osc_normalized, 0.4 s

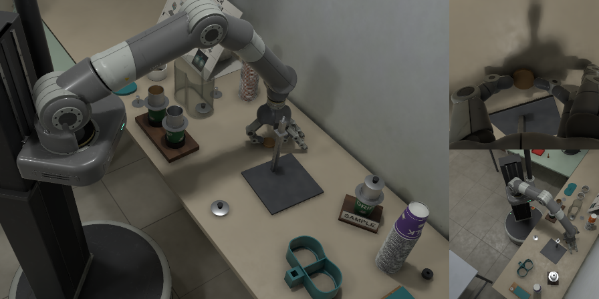R 579 380 15, 0 0 -100, 98 19 0, 37, tips 0 -32 158, 30 117 164, 0 28 160, -30 118 163. Base. Camera 530 -823 1217, -6 69 -73, 99 15 6

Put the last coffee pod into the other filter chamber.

[-0.298, -0.054, 0.366, 0.001, 0.008, -0.123, 0.71, 0.000, 0.000, 0.000, 0.000, -0.030, 0.025, 0.000, 0.000, 0.000, 0.000, -0.053, 0.034, 0.000, 0.000, 0.000]
